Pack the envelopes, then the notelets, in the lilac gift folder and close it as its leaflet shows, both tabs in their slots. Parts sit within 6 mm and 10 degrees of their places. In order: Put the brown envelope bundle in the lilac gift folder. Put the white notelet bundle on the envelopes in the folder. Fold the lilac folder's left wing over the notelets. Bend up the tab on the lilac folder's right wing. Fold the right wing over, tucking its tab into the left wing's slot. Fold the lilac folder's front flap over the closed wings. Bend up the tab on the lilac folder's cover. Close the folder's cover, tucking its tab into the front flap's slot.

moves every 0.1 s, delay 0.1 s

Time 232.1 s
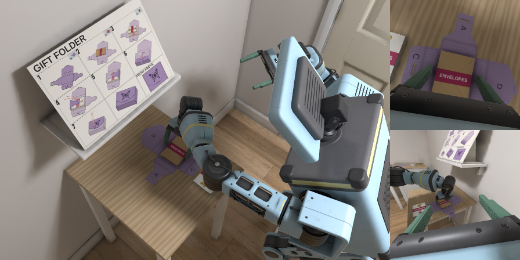C555 R558762501407520468464473589110e658808535 L491822453472589464421500561103e526770398

L503488495500515501500e488485481
L503495495500517502500e489490480
L504500495500518502500
L504500495500518502500
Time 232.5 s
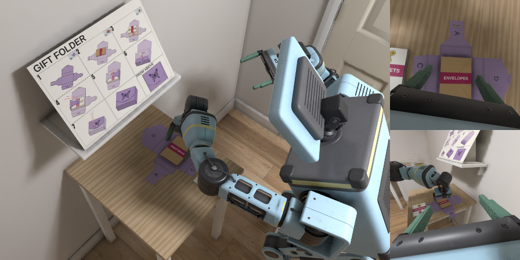C555 R558762501407520468463473589110e658808535 L492817451464588470435499576103e521765391

L504501495499519502500
L504499495500519502500
L504499495500518501500
L504500495500518501500
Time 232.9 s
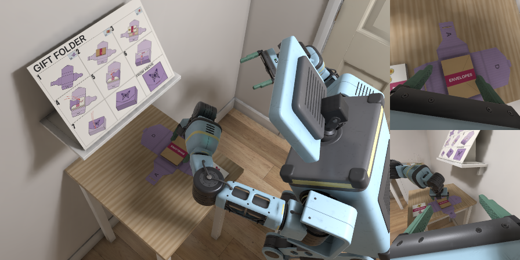C555 R558762501407520468464473589110e659808535 L494817449454587482459497591103e517764381

L504500495500518502500
L504500495500518502500
L505500495499518502500
L505500495499518502500
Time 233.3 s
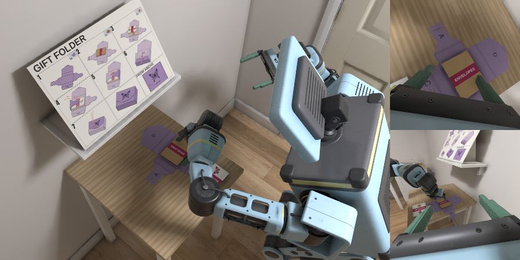C555 R558762501407520468464473589110e659808535 L496817446448586495485497599103e514763373

L505499495500518502500
L505499495500518502500
L506500495500518502500e497496478
L506500495500518502500e498495479
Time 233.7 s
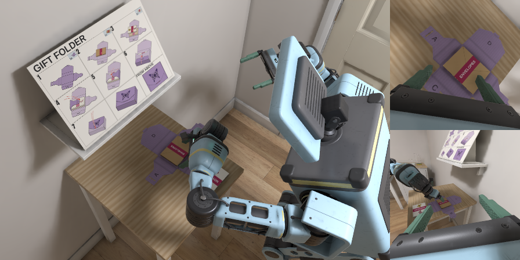C555 R558762501407520468464473589110e659808535 L498816444446584510513497599103e512762364

L506500495500518502500
L506499495500518502500
L506501494500519502500
L506500495500519502500
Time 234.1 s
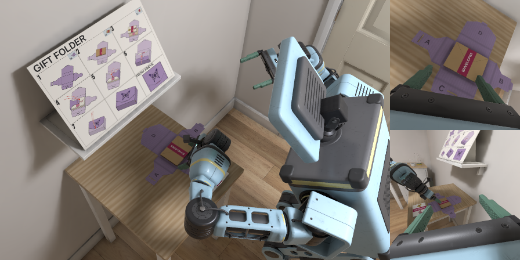C555 R558762501407520468464473589110e658808536 L501816442448582524540498592103e511761354

L506500495500518501500
L507500495500518501500e502497478
L507500495501518501500
L507499495502518501500
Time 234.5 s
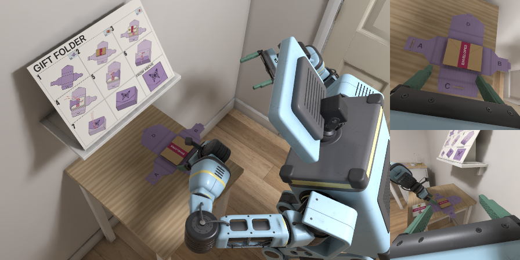C555 R558762501407520468464473589110e658808536 L504817439455581538564500577103e511760344

L507500495502518500500
L508500495502518500500
L508500494502518500500e506498478
L508500494502519500500
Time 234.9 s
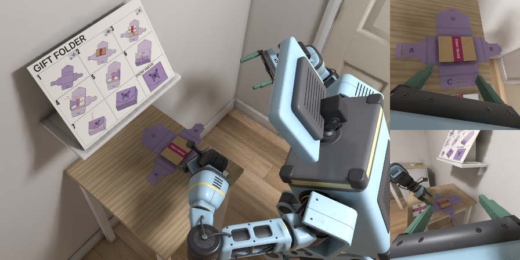C555 R558762501407520468464473589110e658808536 L506816438465580549581499559103e513761334

L508499494503519500500
L508501494503518500500
L508499494502518501500
L508499494502518501500
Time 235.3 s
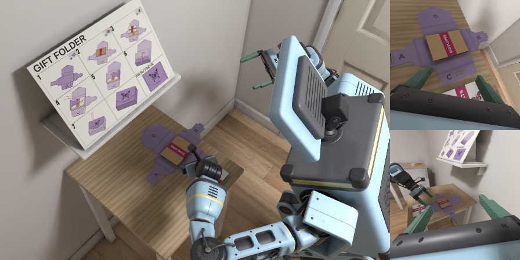C555 R558762501407520468464473589110e659808535 L510816434483578561595497531103e515761325

L508499494502518501500
L508500493502519500500
L508500493502519500500
L509500493502519501500
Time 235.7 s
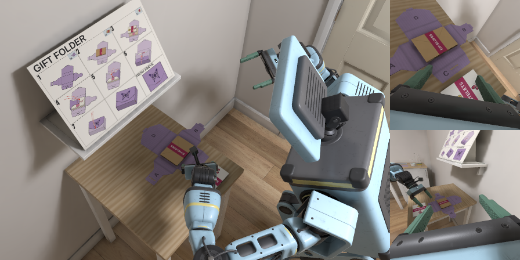C555 R558762501407520468464473589110e659808535 L514816431500576565600497504103e517761319

L509500493502518501500
L509500492502518500500
L509500492502519500500
L508500492502519501500
